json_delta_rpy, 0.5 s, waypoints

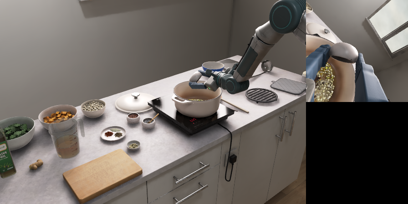R 839 -89 242, 98 -11 -15, 0 -83 56, 67. Camera -131 874 808, 73 -50 -47, -58 -81 -3

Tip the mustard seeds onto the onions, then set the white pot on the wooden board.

{"arm": {"position": {"x": -1.0, "y": 4.9, "z": -0.6}, "rotation": {"roll": -40.4, "pitch": 18.5, "yaw": 5.3}, "grip": 0.64}}
